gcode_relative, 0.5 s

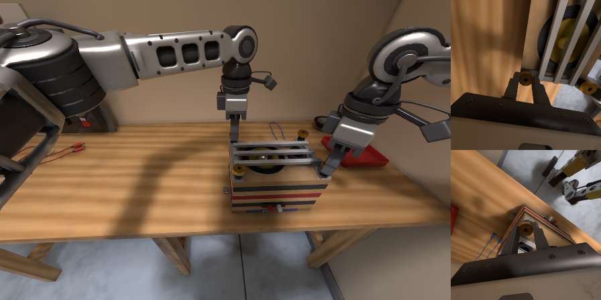R 361 -235 1060, 0 0 -100, -76 65 0, 28. L 487 -26 1061, 0 0 -100, -100 2 0, 26. Base. Head 0 40. Camera 125 0 1302, 77 0 -64, 0 -100 0

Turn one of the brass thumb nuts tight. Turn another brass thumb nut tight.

T1 G91 G1 X0.1 Y0.0 Z-0.3 A0.0 B0.0 C-58.8 S0.0
T2 G91 G1 X0.2 Y0.2 Z0.7 A0.0 B0.0 C-58.4 S0.0
